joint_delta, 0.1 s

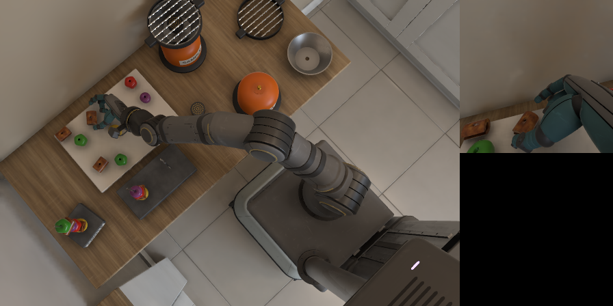R joints -20 44 14 88 40 -21 27, 624 332 44, 39 74 -55, 88 -47 -1, 39, tips 13 4 105, 13 74 106, 5 37 62. Torso joints 528. Base. Camera 182 243 1084, 12 -11 -99, -66 -75 0

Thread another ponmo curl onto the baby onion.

R491541501468495487502496t500502500i500497500m500500499 B500500500
